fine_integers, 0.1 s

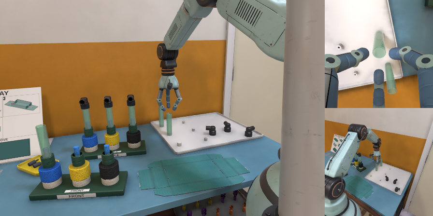R 596 -51 146, 0 0 -100, 86 50 0, 37, tips 0 -26 147, 23 13 147, -23 13 146. Base. Camera -154 449 406, 82 -50 -28, -53 -85 -3
59638,-5051,14612,-15618,-27220,19,3697,0,-2606,14694,2285,1325,14658,-2337,1349,14616,0,0,0

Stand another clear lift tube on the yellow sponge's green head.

59607,-5000,14290,-15625,-27229,12,3699,0,-2603,14699,2254,1318,14650,-2342,1361,14611,0,-12,1
